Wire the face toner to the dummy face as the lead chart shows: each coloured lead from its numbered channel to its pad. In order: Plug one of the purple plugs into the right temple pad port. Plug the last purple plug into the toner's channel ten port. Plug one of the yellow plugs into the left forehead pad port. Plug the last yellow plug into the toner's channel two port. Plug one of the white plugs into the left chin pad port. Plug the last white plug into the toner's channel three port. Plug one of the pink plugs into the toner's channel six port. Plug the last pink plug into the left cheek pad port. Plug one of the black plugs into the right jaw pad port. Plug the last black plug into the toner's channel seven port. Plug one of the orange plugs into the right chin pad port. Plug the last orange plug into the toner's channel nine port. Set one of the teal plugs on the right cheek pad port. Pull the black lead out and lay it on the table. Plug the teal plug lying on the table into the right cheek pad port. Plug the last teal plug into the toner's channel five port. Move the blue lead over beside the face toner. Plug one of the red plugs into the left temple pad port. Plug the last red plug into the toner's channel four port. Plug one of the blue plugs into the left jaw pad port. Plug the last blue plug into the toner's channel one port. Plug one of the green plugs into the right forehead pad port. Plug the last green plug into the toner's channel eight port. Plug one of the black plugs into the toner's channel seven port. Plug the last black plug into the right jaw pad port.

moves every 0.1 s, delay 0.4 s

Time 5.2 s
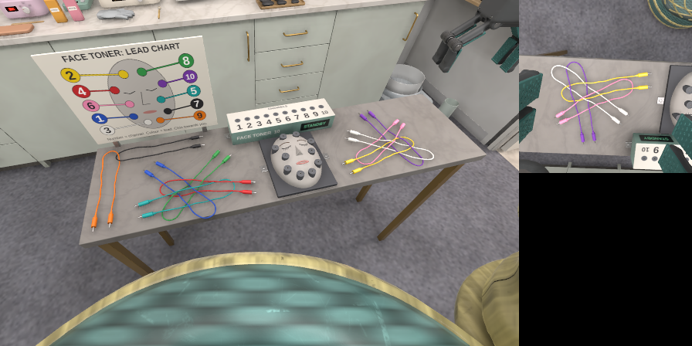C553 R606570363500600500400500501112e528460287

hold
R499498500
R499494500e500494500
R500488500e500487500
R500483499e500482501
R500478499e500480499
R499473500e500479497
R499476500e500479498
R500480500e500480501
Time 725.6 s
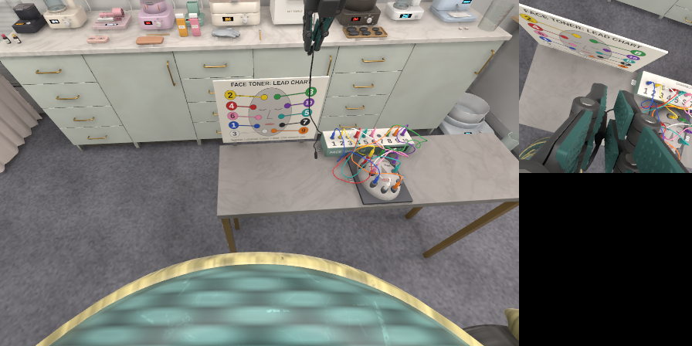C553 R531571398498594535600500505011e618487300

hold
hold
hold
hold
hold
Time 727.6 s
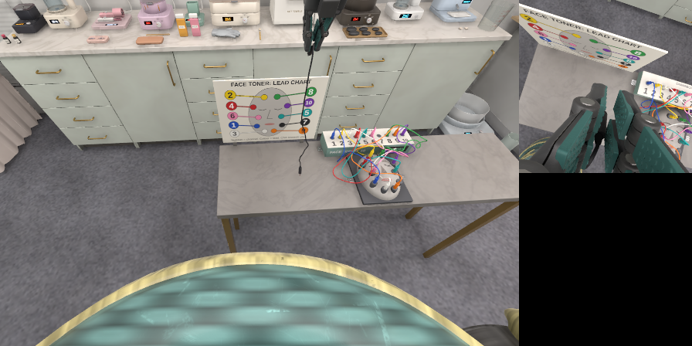C553 R531571398498594535600500505011e618487300

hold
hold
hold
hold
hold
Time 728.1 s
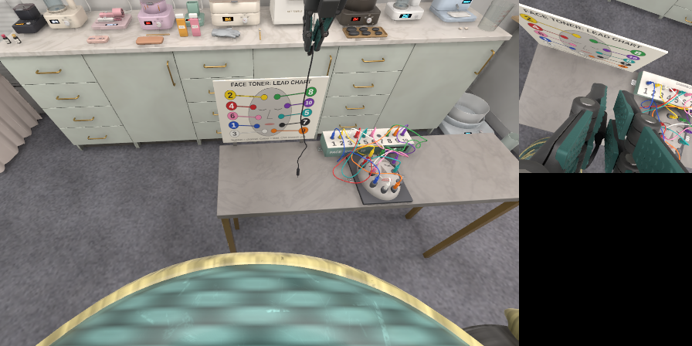C553 R531571398498594535600500505011e618487300

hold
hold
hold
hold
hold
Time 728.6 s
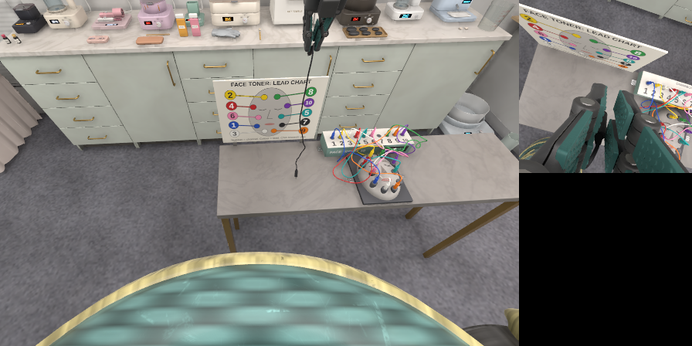C553 R531571398498594535600500505011e618487300

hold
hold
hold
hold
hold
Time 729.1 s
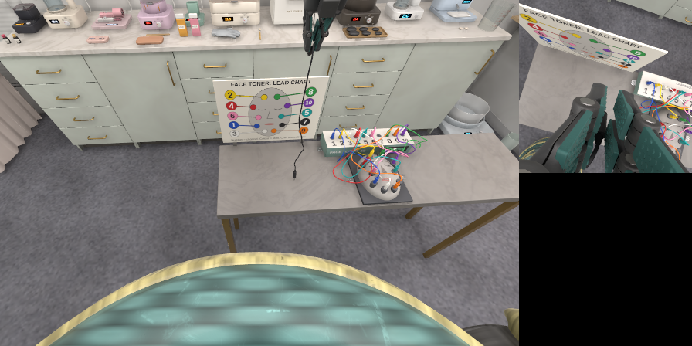C553 R531571398498594535600500505011e618487300

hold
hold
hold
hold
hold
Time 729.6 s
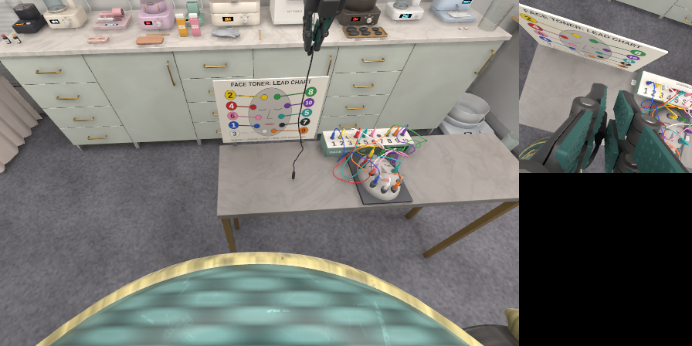C553 R531571398498594535600500505011e618487300

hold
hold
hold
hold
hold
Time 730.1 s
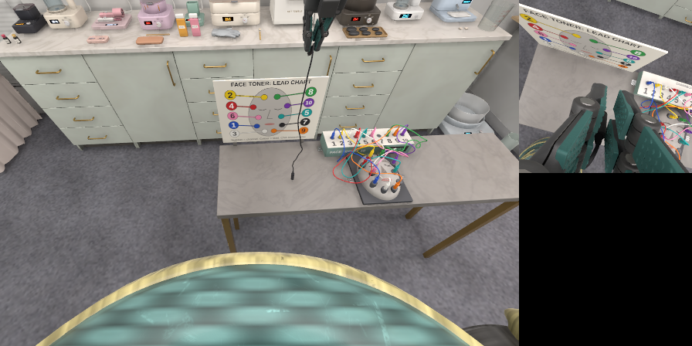C553 R531571398498594535600500505011e618487300

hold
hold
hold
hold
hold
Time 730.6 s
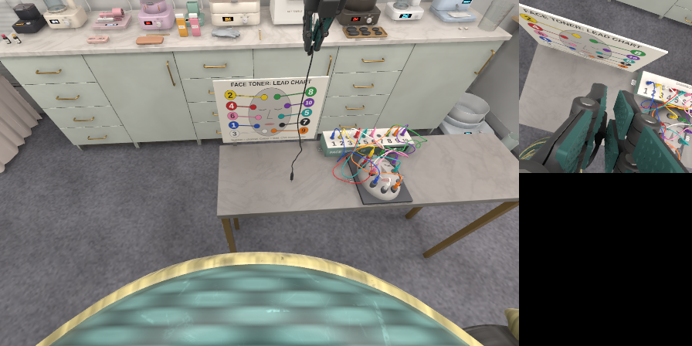C553 R531571398498594535600500505011e618487300

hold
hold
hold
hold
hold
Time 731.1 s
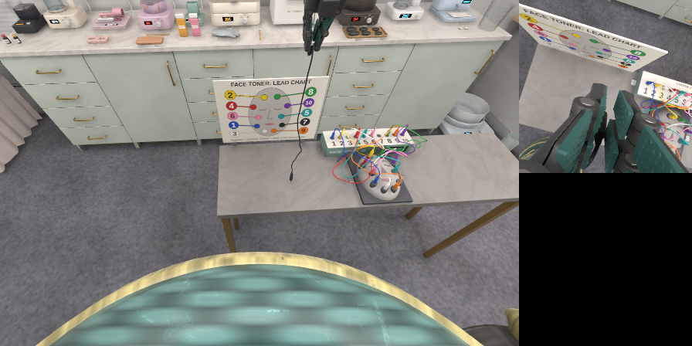C553 R531571398498594535600500505011e618487300

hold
R503510493
R508522488
R517532491
R526538498
R531540507499499500500
R534537515
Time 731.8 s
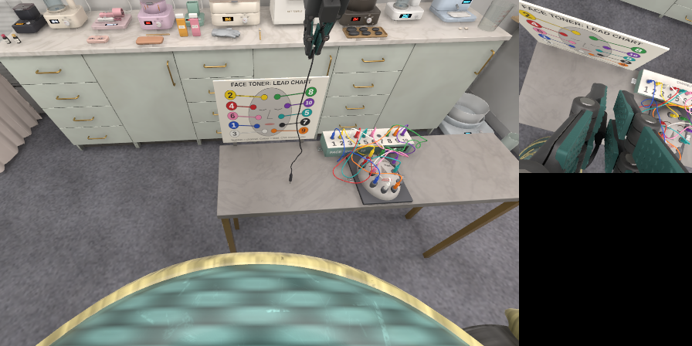C553 R532574396498594535600500505011e619487300

R536533519500499500500
R537530520
R539529519500499500500
R539529520
R539528522497499499500
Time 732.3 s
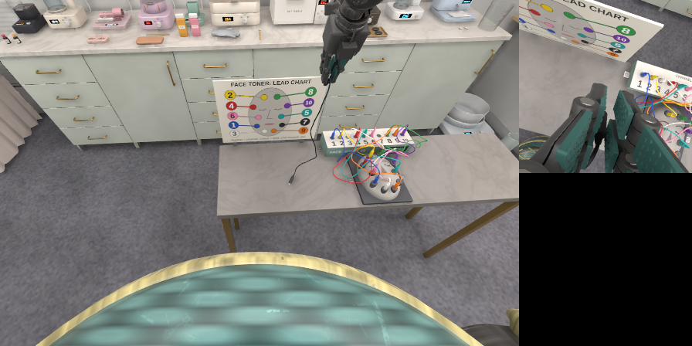C553 R547595398498594534600500506011e628496301

R539528522493499499500
R538527523490499499500
R538527523488499498500
R538527522487499498500
R538527522486499498500
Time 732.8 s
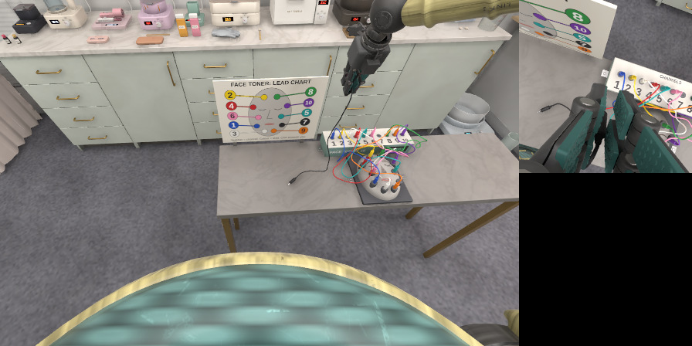C553 R571612411497596528600501509011e639512305

R538527522486499498500
R538527522487499498500
R539527521487500497500
R540527520486500497500
R539527520486500497500
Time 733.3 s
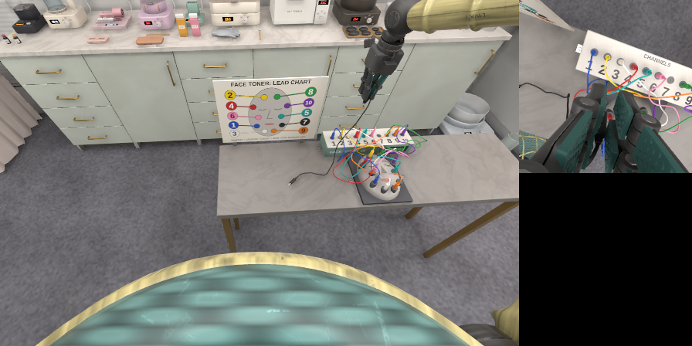C553 R591626422498600505599501510011e638523315

R538529520487500497500
R536533519489500497500
R533535517492500498500
R526535513496499498500
R518533509499499498500
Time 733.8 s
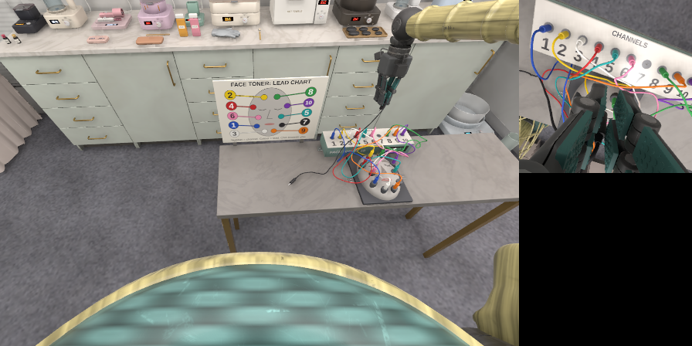C553 R615643434501597476599501510011e625545335

R510528505
R503521503501500499500
R500511501
hold
hold
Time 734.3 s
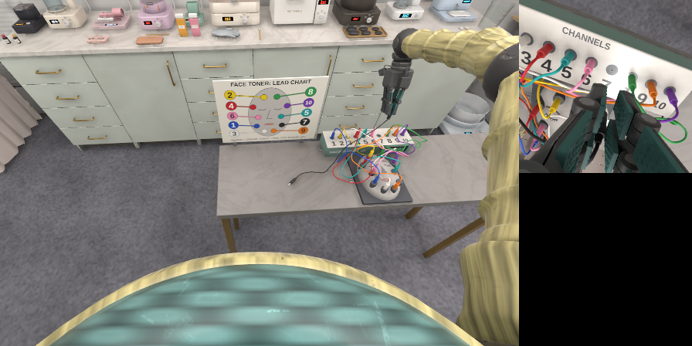C553 R628661440503594467599501511011e615567345

hold
hold
hold
hold
R498498499
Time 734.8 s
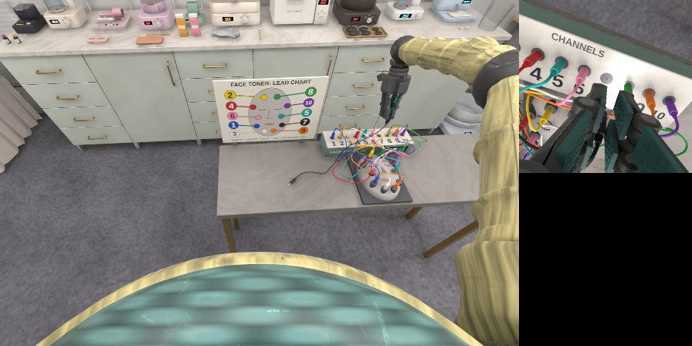C553 R629664440503595468599500511011e615569346

hold
R499499500
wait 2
R499504499
R499510499
R499521499
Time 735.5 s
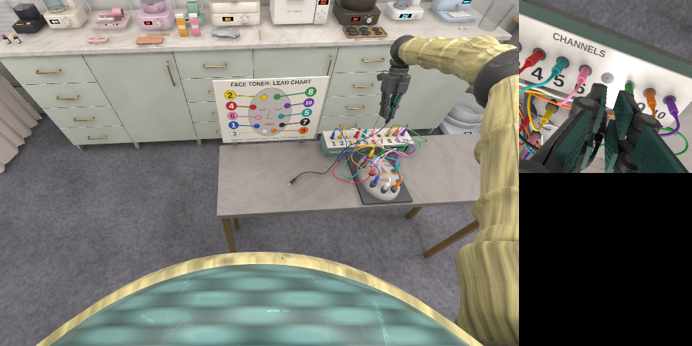C553 R628664440503595468599500511011e615569346

R499528500
R499525500
R499517500
R499511499
R499509499
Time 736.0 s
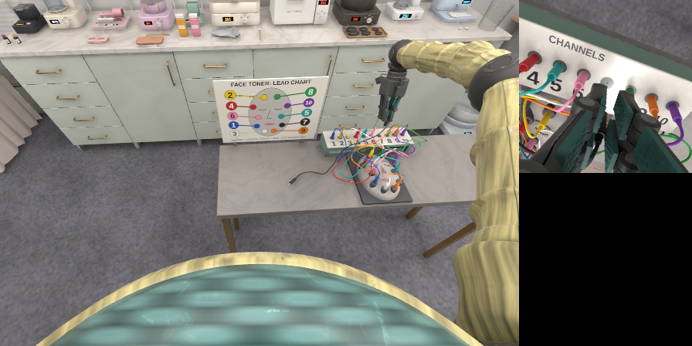C553 R628669440503595468599500511011e614572347

R499508500
R500508500
hold
hold
hold
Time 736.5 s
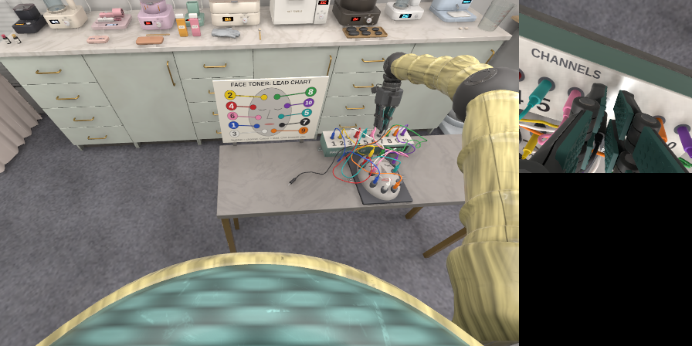C553 R628679440503595468599500511011e612579348

hold
R500504500
R500508501
R500510501
R499512501
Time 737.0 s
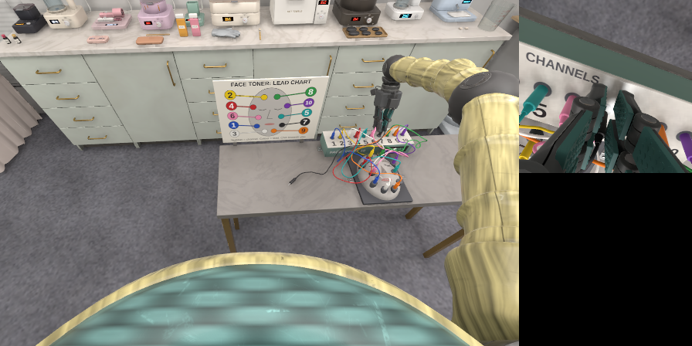C553 R628681440503595468599500511011e612581348

hold
R500507500
R500503500
R500500499
R500499499
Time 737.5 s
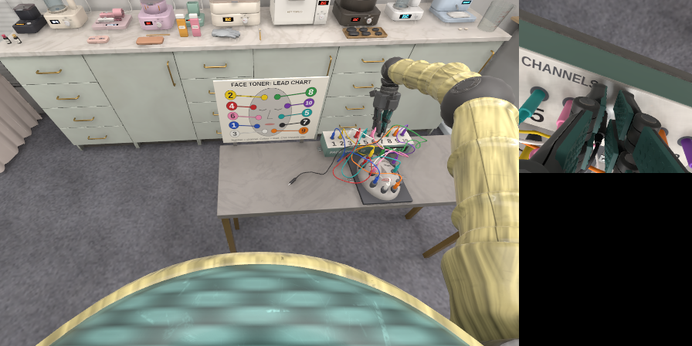C553 R628683441504594467599500511011e610584349

hold
hold
R500502500
R500503500
R500504500
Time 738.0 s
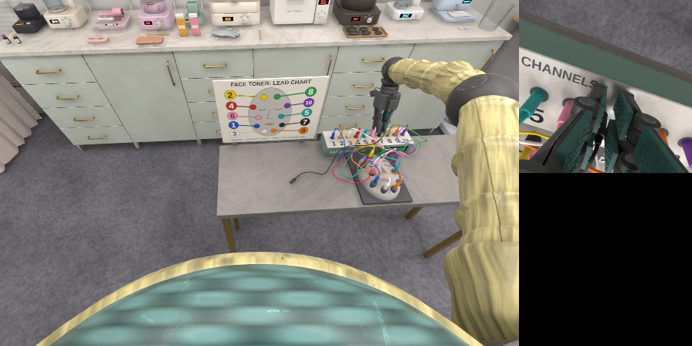C553 R628682440503595468599500511011e611582348

R500504500500500500510
R500504500500500500509
hold
hold
R499498500
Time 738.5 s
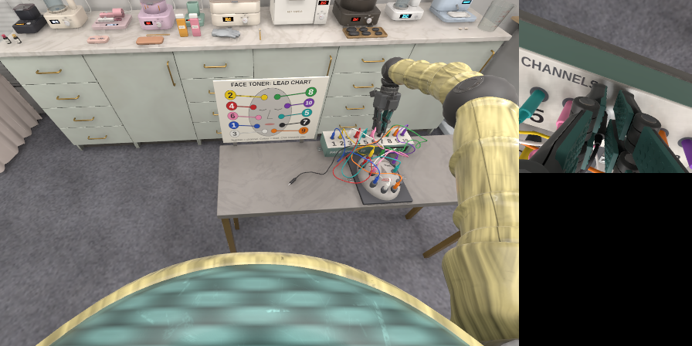C553 R628683440503595467599500510012e610584349

R499485503
R498469506501500500524
R496455504503500500500
R495450500506500501500e521450489
R494452494510500501500e534442476
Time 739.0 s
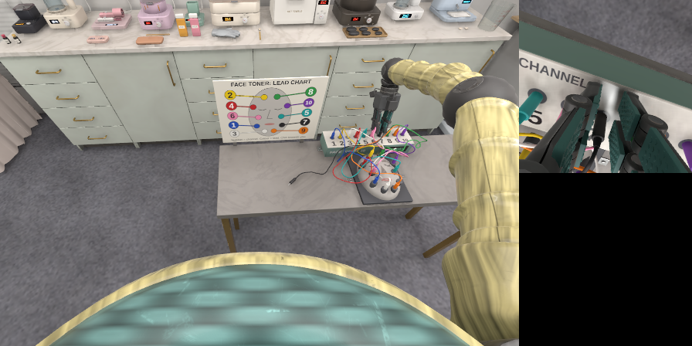C553 R628683440503595468599500511020e610584348

R492457488513500502500e542443467
R489462483515500503500e544448461
R484466480517501503500e544454455
R477472478518501503500
R471479476519500503500
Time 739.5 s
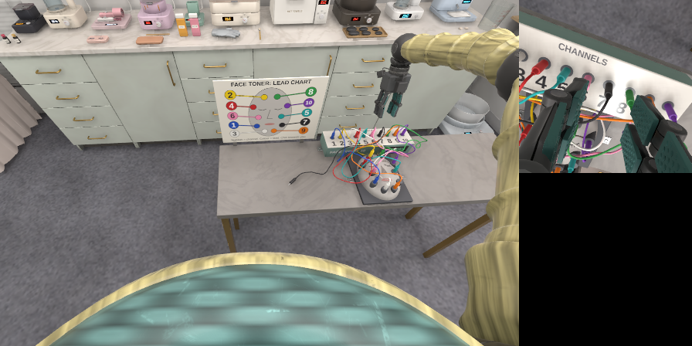C553 R626660440503598479599499511044e620562342

R468488475519500502500
R466493476518500503500
R466497477518500503500
R467500477518500503500
R467501478517498503500
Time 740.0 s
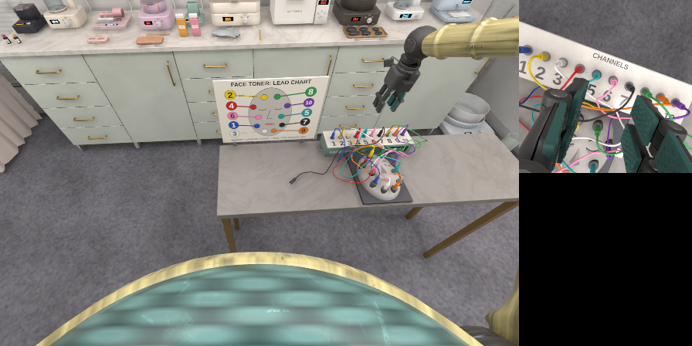C553 R612645428499599517599499510044e644536315

R469502479516496503500e511496483
R471502480515493503500
R474502482514489504500
R478502485512486504500
R481502487510485504500
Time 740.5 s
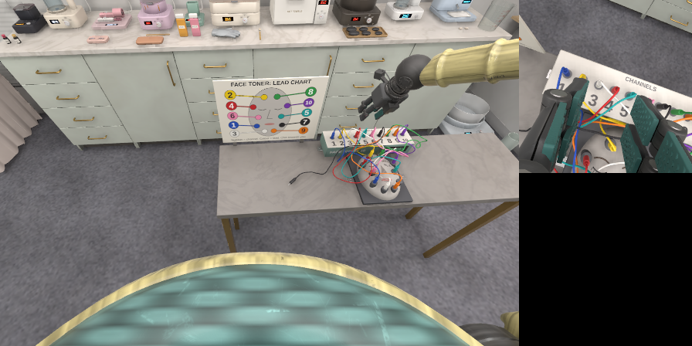C553 R595644416494587548599500513044e651528303

R482502489509484504500
R483502489509483504500
R484502489509483504500
R486503490508483504500
R487504491507483504500
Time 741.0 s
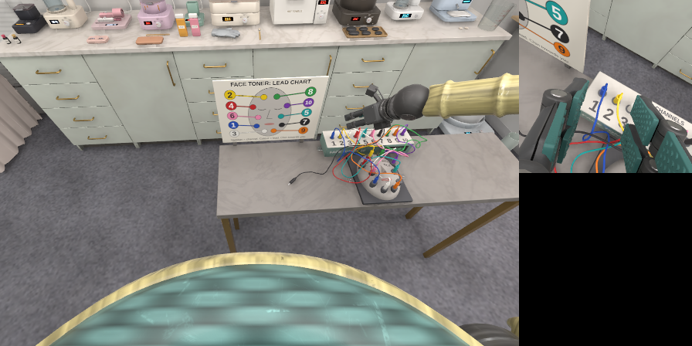C553 R582645408474574562593501537044e660538294

R486504491506483505500
R485504491505482505500
R484505492504482504500
R484507492503482504500
R484509493502481503500
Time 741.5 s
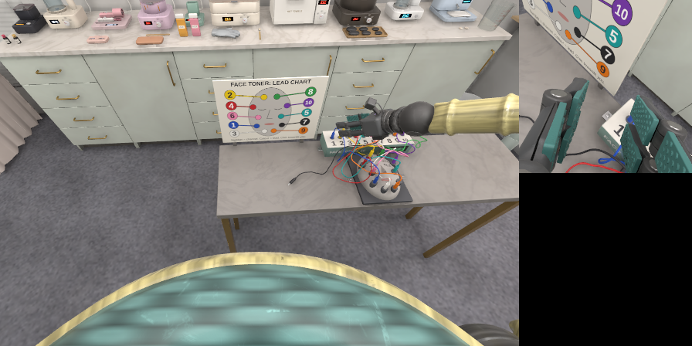C553 R573647402449562559576500565044e662541291

R484509493502481502500
R484510493501482502500
R485511493500482501500
R484511494500481501500
R484512495500481500500
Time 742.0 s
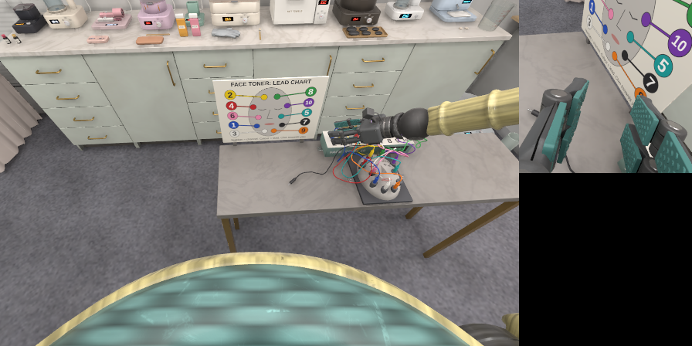C553 R565651398427555541549500587044e651532305

R485514495500481500500
R486514496500481500500
R487515496500481500500
R487516497500481500500
R487517497500481500500
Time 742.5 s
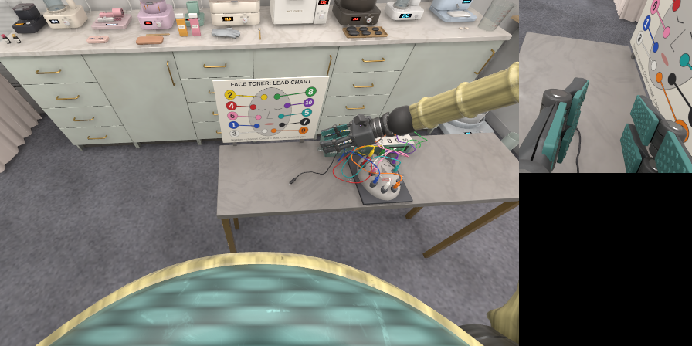C553 R557657395418554516519500598044e639531318

R487517497500481500500
R488517498500481500500
R489517498500482500500
R489518497501482500500
R488519497501481500500
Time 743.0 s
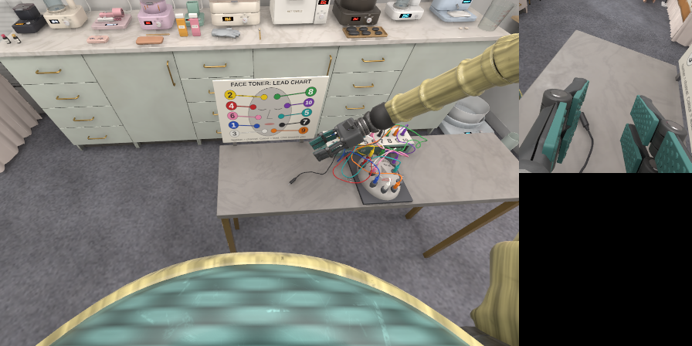C553 R551666393417554486483500599044e624537333

R487521497500481500500
R485524496500483500500
R483529494500486499500
R485529493500491499500
R489524492500496500500
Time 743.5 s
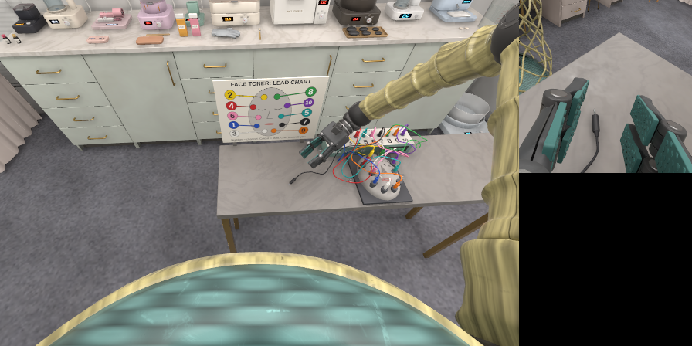C553 R545676392427554458449499586044e608547346

R494516494
R497507497
hold
hold
hold
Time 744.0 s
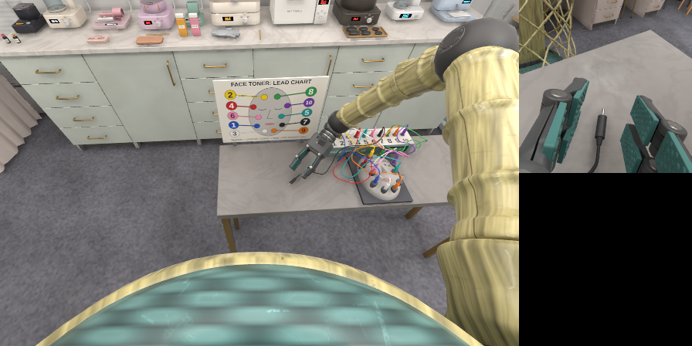C553 R538690389437554445434500575044e595561354

R495506499500499500482
R492512497500497500500
R492513497
R494510499500499500500
R497506499500499500500
